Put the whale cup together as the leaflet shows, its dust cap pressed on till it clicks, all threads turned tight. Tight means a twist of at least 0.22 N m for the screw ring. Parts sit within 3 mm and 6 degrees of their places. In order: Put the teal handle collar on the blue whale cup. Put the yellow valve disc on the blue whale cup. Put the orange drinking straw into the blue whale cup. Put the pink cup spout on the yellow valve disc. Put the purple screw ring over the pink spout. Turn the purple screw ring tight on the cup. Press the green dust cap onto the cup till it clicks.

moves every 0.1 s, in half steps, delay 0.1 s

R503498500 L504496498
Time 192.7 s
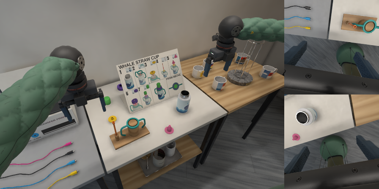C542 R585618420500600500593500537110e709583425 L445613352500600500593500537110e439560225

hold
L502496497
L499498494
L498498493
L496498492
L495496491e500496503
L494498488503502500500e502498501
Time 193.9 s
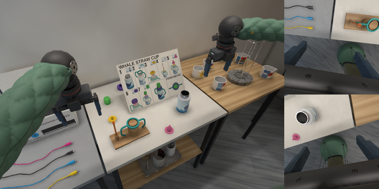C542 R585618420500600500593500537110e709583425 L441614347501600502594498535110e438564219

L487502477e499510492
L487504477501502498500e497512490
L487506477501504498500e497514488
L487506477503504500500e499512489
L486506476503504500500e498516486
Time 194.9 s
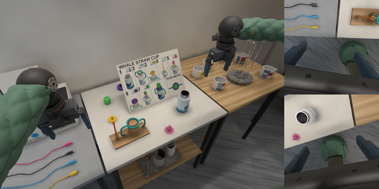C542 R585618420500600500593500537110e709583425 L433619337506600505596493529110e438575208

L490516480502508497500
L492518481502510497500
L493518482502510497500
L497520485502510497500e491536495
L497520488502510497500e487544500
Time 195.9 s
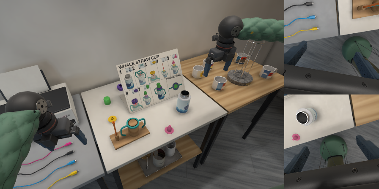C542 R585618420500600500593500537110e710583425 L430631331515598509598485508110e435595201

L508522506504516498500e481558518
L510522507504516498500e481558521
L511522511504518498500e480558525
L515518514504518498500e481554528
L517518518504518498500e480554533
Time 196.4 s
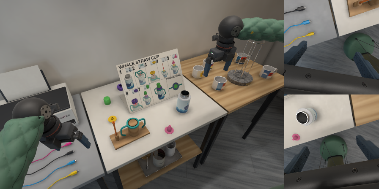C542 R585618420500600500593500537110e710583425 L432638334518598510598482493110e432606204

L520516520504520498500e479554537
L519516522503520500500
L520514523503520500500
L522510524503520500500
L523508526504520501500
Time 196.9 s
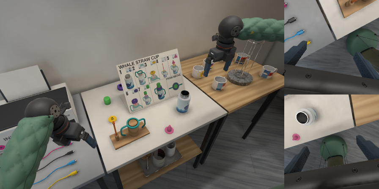C542 R585618420500600500593500537110e710583425 L436643340521597509595482475110e428615211

L524508528503522502500
L524506528503522502500e483532548
Re493500502 L525504530503522502500e485524549
L525500530503520502500e485520546
Re493506502 L530498533502524504500e484518556
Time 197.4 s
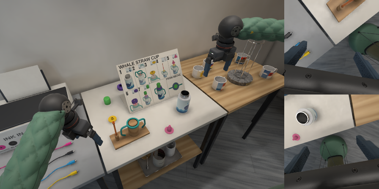C542 R585618420500600500593500537110e710582425 L440645346521597508590484461110e426619218

L532494537502526504500e484512561
L530494536504526505500e484508561
L528494532502522507500e485504552
L525494527501520506500e488504549
L523490526501518506500e489498547
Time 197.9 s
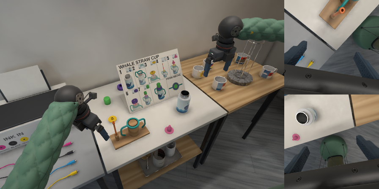C542 R585618420500600500593500537110e710582425 L448644355518598506580488441110e423621230

Re492504504 L523490526501518506500e492496547
L523490523501518506500e491494544
Re492506504 L523490523501518506500e493492542
L523488523501518506500e496488545
L520486520501516506500e495490539
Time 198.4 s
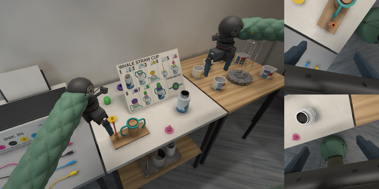C542 R585618420500600500593500537110e710582425 L453643362514599503570492429110e421619240

L519486517500516507500e497486540
L518488516500514507500e496488538
L518486516500514507500e496488535
L516486515501514506500e499484534
L516486512501512506500e498484532
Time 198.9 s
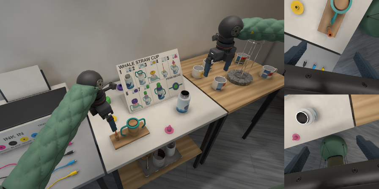C542 R585618420500600500593500537110e710582425 L457640366509600502560496420110e421615247

L514488511500512507500e498488529
L514486511500510507500e500480530
L513488510501510506500e501484528
L511486509499508504500e499488522
L510488507499508504500e499490524
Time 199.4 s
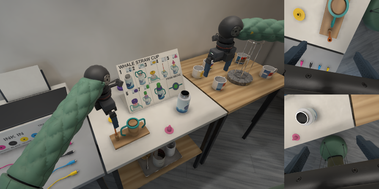C542 R585618420500600500593500537110e710582425 L460638369504600501553499415110e421611251

R502498497 L509492505499508504500e500490526
L509492505499506504500e500490520
L508490503500504503500e501490518
L506490502500504503500e501492518
L506492502500504503500e501492516
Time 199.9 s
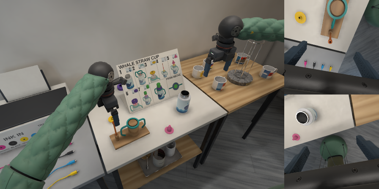C542 R585618420500600500593500537110e710582425 L461636371501600500549500413110e421608254

Le501496516
L504494501
hold
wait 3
L504494498
hold
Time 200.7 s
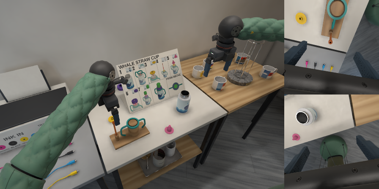C542 R585618420500600500593500537110e709582425 L462636371500600500548500412110e421608254

L504494498
hold
L504496498
hold
L507500500
L520516510
L537536521499502502480
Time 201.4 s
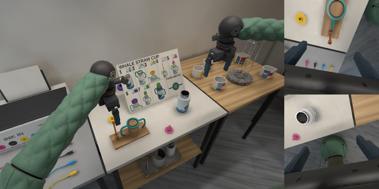C542 R585618420500600500593500537110e710582425 L463637372500600500548500412110e421608255

L554556531
L563566536
L563568536e502506562
L560564534
L548546527
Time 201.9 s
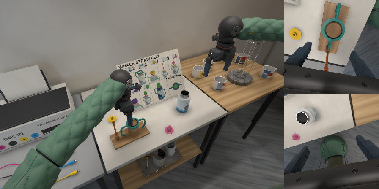C542 R585618420500600500593500537110e709582425 L476652379500600499547500412090e421609266

L533532516
L518512506
hold
L503496500
hold
hold
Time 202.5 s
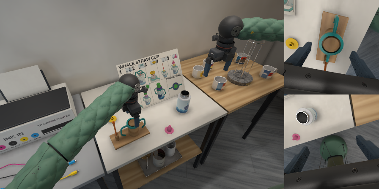C542 R585618420500600500593500537110e709582425 L482658383500600500547500412090e421611272

L503500500
L501516498
L501534498500498500500
L501542498
L503536500500498500500
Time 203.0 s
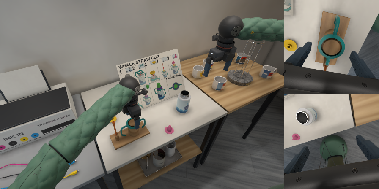C542 R585618420500600500593500537110e709582425 L481664383500600500548500412090e421613272

L503520500
hold
hold
L502496497500500500471
hold
hold
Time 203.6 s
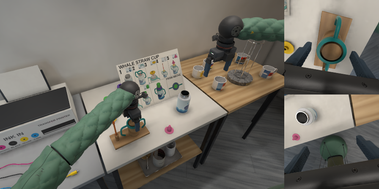C542 R585618420500600500593500537110e709582425 L482667383500600500548500412090e421614272

L503496500
hold
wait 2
L501496498500500500495
hold
hold
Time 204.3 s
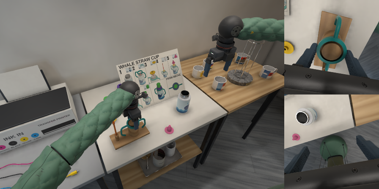C542 R585618420500600500593500537110e709582425 L481667383500600500548500412065e421614272

hold
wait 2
R534498501 L503464500
R567498501 L503430500e503474512
R599496503 L507398500502498501500
R604496502 L515390504502494501500
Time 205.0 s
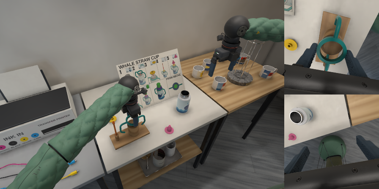C542 R596618420500600500593500537110e721585421 L482655383500600500548500413065e421610272

R586498503 L535398517500490500500
R559498502 L556412533498486499500e515460575
R532500502 L575430547500486500500e522458595
L588444553500486500500e528460605
L597458555500488500500e533466608
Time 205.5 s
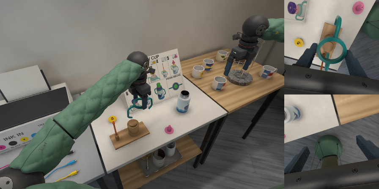C542 R610618421500600500593500537110e733589416 L496635391500600500558500418065e426600289

L600468554500490500500e539468611
L601478555500490500500e543476611
L602480558500490500500e547476609
L600488557500490500500e551484607
L600494557503490500500e556486604
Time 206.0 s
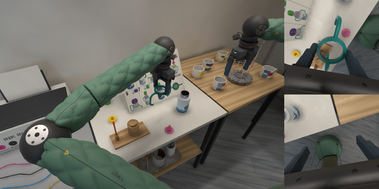C542 R610618421500600500593500537110e733588416 L519629405500600499564500424065e434593310

L600502557503490500500e560488602
R500496497 L602504558501490498500e564488600
L598512556500490500500
L595516553500490500500
L575518543503492500500
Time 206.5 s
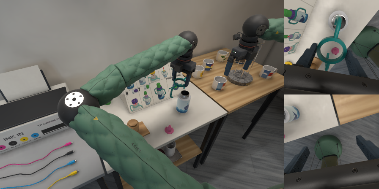C542 R610618421500600500593500537110e733588416 L548632421499600499572500430065e453588339

L551512529503494500500
L524506511
hold
hold
hold
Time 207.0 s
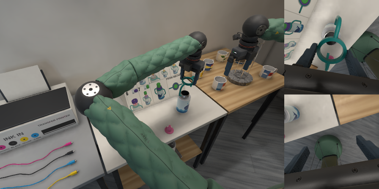C542 R610618421500600500593500537110e733588416 L555634425500600500574500432065e458589345

hold
hold
R498496496 L497498498
R498494496 L495498496
hold
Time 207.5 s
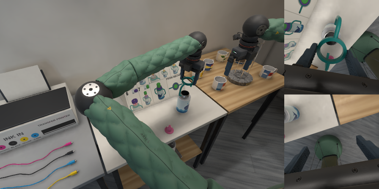C542 R610618421500600500593500537110e733588416 L555634425500600500574500432065e458589345

hold
hold
L498520499e501514506
L497546498e498524506
L497570498
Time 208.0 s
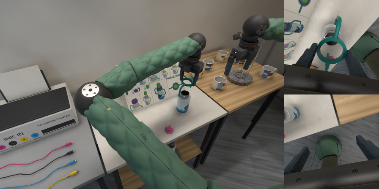C542 R610618421500600500593500537110e733588416 L554639425500600500574500432065e457590345

L497576498
L498562499
L500542497
L500518497
hold
